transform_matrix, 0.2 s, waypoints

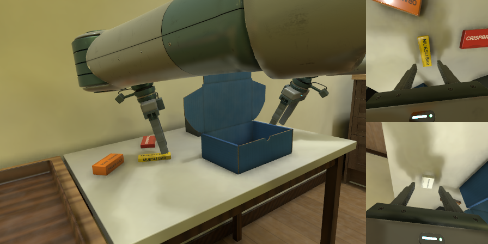R 693 -343 48, 46 10 -88, -21 98 0, 80. L 753 143 45, -9 -21 -97, 92 -39 0, 70. Base. Camera 11 477 322, 85 -47 -24, -50 -86 -6
right matrix: -0.863 -0.215 0.457 0.693 -0.189 0.977 0.102 -0.343 -0.468 0.001 -0.884 0.048; gripper: 0.080
left matrix: 0.379 0.921 -0.092 0.753 0.895 -0.390 -0.214 0.143 -0.234 -0.001 -0.972 0.045; gripper: 0.070
base: 0.000 0.000 0.000

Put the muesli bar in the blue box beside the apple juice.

right matrix: -0.864 -0.217 0.454 0.692 -0.191 0.976 0.103 -0.343 -0.466 0.002 -0.885 0.049
left matrix: 0.391 0.919 -0.054 0.761 0.910 -0.395 -0.129 0.156 -0.140 0.001 -0.990 0.050
base: 0.001 0.000 0.000
